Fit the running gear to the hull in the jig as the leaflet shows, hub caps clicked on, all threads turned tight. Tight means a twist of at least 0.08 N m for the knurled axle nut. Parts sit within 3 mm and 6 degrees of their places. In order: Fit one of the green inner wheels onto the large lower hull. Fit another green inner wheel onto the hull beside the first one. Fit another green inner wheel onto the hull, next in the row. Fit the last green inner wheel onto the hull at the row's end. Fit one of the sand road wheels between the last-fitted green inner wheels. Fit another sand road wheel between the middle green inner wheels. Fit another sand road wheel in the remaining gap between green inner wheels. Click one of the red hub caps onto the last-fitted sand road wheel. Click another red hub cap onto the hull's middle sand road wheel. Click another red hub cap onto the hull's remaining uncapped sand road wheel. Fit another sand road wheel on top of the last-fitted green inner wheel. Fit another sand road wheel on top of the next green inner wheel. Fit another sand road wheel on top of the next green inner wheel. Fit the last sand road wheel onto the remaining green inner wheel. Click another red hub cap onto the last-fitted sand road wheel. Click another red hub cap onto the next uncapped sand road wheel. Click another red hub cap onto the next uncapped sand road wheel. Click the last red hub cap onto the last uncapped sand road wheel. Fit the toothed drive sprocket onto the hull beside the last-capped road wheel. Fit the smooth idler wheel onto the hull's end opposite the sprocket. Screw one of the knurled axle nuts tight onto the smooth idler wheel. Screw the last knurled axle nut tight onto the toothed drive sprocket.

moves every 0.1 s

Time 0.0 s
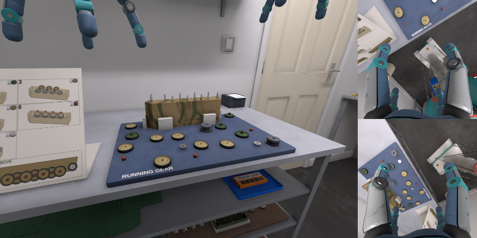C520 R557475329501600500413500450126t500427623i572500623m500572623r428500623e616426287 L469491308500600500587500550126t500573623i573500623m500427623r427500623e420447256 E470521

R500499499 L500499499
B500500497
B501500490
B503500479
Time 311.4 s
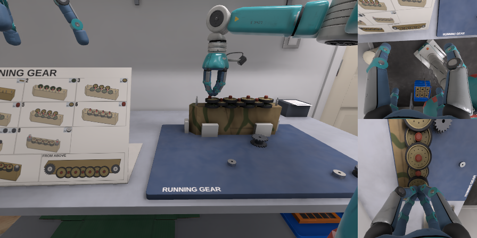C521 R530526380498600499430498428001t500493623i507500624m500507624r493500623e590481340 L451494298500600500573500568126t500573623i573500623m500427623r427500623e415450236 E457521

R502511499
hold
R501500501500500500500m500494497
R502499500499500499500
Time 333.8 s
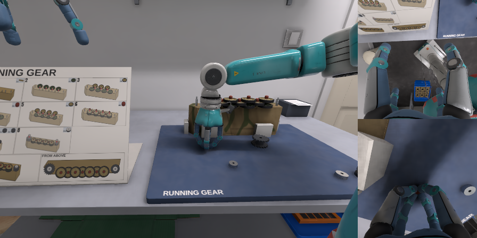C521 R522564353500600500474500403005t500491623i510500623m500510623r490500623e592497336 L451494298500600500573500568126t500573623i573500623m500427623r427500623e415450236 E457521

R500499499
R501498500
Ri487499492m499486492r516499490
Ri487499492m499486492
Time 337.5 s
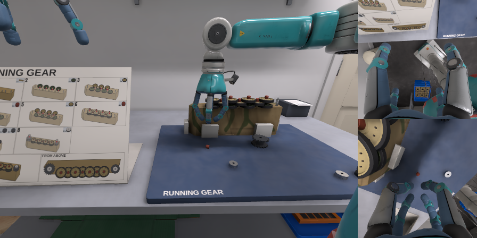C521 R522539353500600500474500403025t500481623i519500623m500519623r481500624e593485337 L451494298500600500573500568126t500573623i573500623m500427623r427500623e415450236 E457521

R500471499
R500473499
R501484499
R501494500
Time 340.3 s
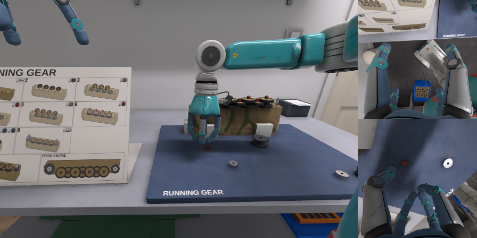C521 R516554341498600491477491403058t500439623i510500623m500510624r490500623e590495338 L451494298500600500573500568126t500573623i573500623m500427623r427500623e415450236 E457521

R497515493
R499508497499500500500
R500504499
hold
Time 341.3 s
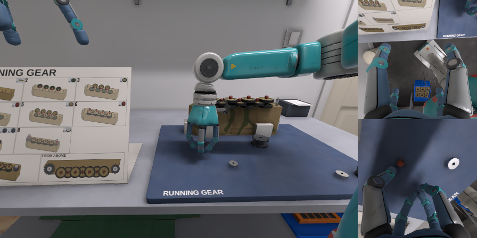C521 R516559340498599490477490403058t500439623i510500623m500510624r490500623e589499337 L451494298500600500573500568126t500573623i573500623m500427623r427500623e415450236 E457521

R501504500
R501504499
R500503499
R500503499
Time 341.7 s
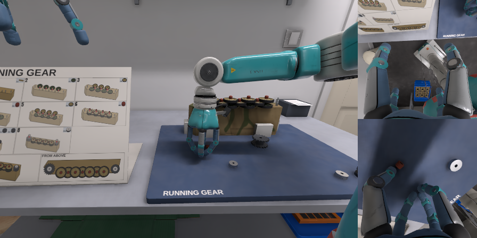C521 R516561340498599490477490403058t500439623i510500623m500510624r490500623e589500337 L451494298500600500573500568126t500573623i573500623m500427623r427500623e415450236 E457521

R500504500
R501504500
R501503499
R500503499
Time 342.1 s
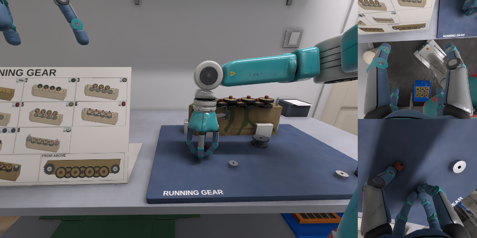C521 R516563340498600490477490403058t500438623i510500623m500510624r490500623e589501337 L451494297500600500573500568126t500573623i573500623m500427623r427500623e415450236 E457521

R500498499t500498500
R501498500
hold
hold
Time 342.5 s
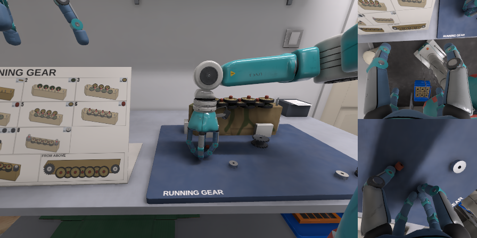C520 R517561342498600490475490404060t500437623i510500623m500510624r490500623e590499337 L451492300500600500574500567126t500573623i573500623m500427623r427500623e414448239 E457521

hold
hold
R500498499
R500497499
hold
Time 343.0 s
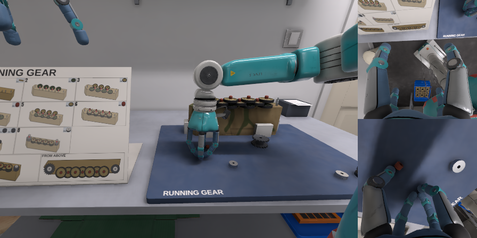C521 R516563340498600490477490403060t500437623i510500623m500510624r490500623e589500337 L451494298500600500573500568126t500573623i573500623m500427623r427500623e415450236 E457521

Rt500501500
Rt500502500
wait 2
R501498498
R501497497
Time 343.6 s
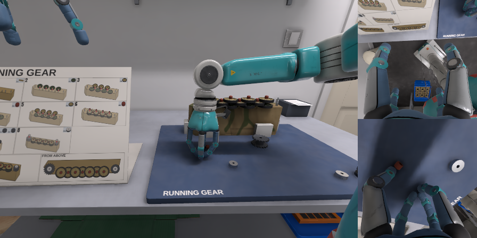C521 R516562340498599490477490403058t500439623i510500623m500510624r490500623e589500337 L451494298500600500573500568126t500573623i573500623m500427623r427500623e415450236 E457521

R502498497
R503498498
R504497499
R504496498
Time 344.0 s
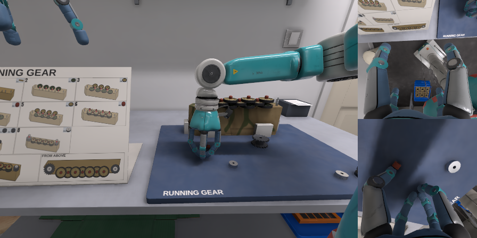C521 R517562339498599490477490403058t500439623i510500623m500510624r490500623e590500336 L451494298500600500573500568126t500573623i573500623m500427623r427500623e415450236 E457521

R504496498
R504496499
R504497499
R505497498
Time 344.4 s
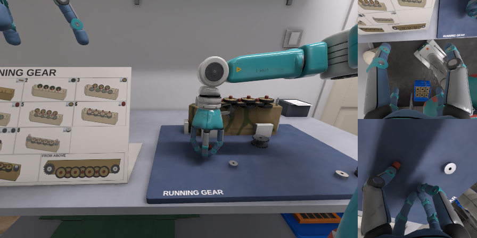C521 R519561339498600490477490403058t500439623i510500623m500510624r490500623e591498336 L451494298500600500573500568126t500573623i573500623m500427623r427500623e415450236 E457521

R505496497
R504496498
R502495499
R500493500
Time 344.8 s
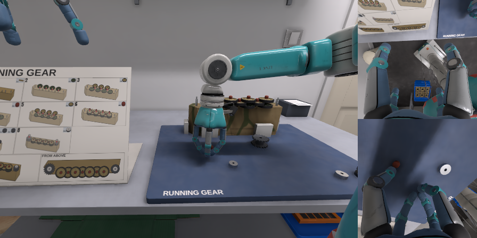C521 R520559338498599490477490403058t500439623i510500623m500510624r490500623e593497336 L451494298500600500573500568126t500573623i573500623m500427623r427500623e415450236 E457521

R500487500
R500483500
R500488499
R500495499
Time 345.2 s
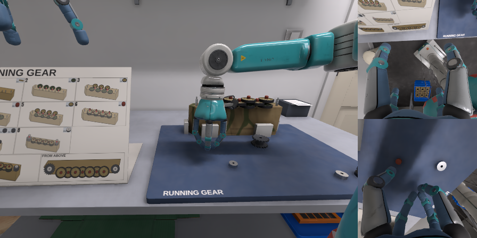C521 R520555338498600490477490403058t500439623i510500623m500510624r490500623e593494336 L451494298500600500573500568126t500573623i573500623m500427623r427500623e415450236 E457521

hold
hold
Rt500509501i503500500m500503500r497500500
Rt500512501
Rt500512501
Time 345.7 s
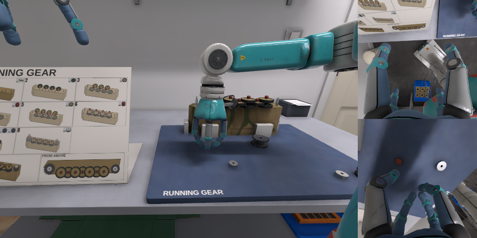C521 R520554338498600490477490403051t500448624i512500623m500512624r488500623e593494336 L451494298500600500573500568126t500573623i573500623m500427623r427500623e415450236 E457521

Rt500511500i503500500m500503500r497500500
Rt500510500i503500500m500503500r497500500
Rt500509500
Rt500507501i503500500m500503500r497500500
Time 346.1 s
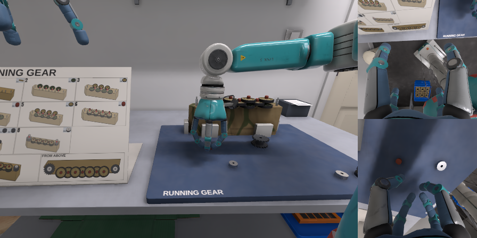C521 R520554338498600490477490403042t500460624i515500623m500515624r485500623e593494336 L451494298500600500573500568126t500573623i573500623m500427623r427500623e415450236 E457521

Rt500507501i503500500m500503500r497500500
Rt500507500r497500500
Rt500508500i503500500m500503500r496500501
Rt500508499i503500500m500503500r497500500
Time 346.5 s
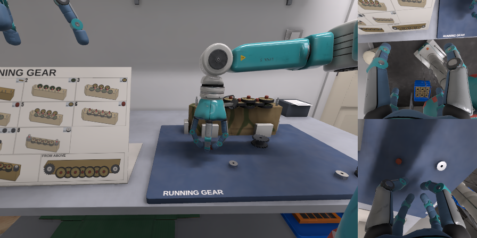C521 R520554338498599490477490403036t500469625i518500623m500518623r481500623e593494336 L451494298500600500573500568126t500573623i573500623m500427623r427500623e415450236 E457521

Rt500508499r498500500
R501499501501501500500t500508499i501500500m500501500
R504501508502507500500t500506499m500499500r501500500
R507503517503515498500t500505498i494500498m500494498r506500498
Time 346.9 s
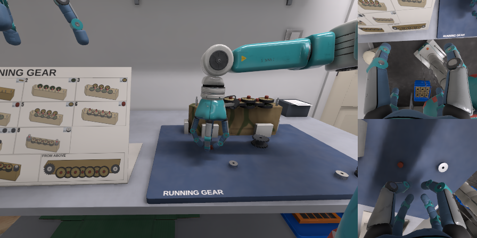C521 R520555340498600492472491404029t500477624i519500623m500519623r480500623e593494336 L451494298500600500573500568126t500573623i573500623m500427623r427500623e415450236 E457521

R510505525504523497500t500503499i500500499m500500499r501500500
R511506528505526498500t500502500i501500500m500501500
R510506523505521498500
R507505515503512499500r498500501
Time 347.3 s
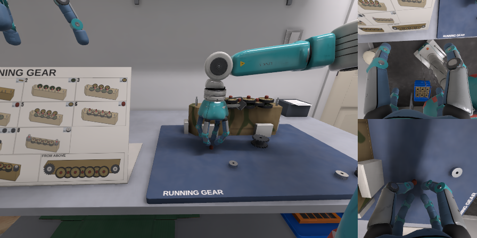C521 R525558352500600499440499420025t500480623i519500623m500519623r482500623e595494335 L451494297500600500573500568126t500573623i573500623m500427623r427500623e415450236 E457521

R504505507502505500500
R501504502501502500500r499500500
hold
hold
hold
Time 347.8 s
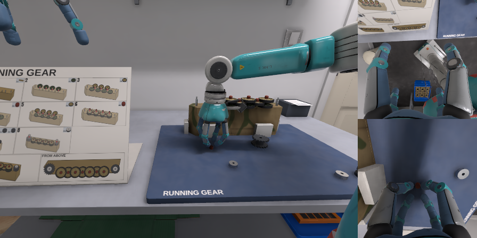C521 R525560353500600500438500422025t500481623i519500623m500519623r481500623e595495335 L451494298500600500573500568126t500573623i573500623m500427623r427500623e415450236 E457521

R501499499
R503501499
R504503499
R503503499
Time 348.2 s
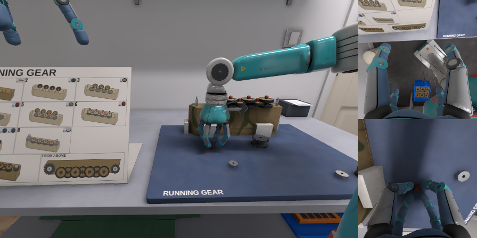C521 R526561353500600500438500422025t500481623i519500623m500519623r481500623e595495335 L451494298500600500573500568126t500573623i573500623m500427623r427500623e415450236 E457521

R501503500
R500504500
R500504499
R501504499
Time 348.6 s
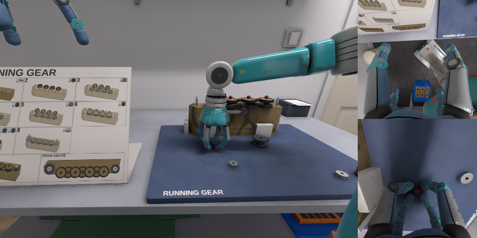C521 R526563353500600500438500422025t500481623i519500623m500519623r481500623e595496335 L451494298500600500573500568126t500573623i573500623m500427623r427500623e415450236 E457521

R501503499
R500503499
R500503500
R500499500
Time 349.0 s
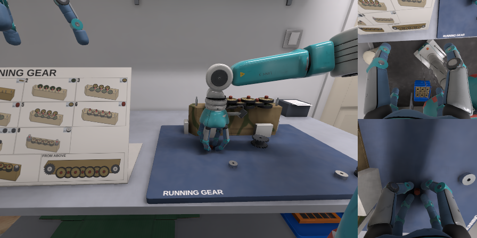C521 R526564353500600500438500422025t500481623i519500623m500519623r481500623e595497335 L451494297500600500573500568126t500573623i573500623m500427623r427500623e415450236 E457521

hold
hold
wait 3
Rt500503500i498500500m500497500r503500500
Rt500505500i496500500m500495500r504500500
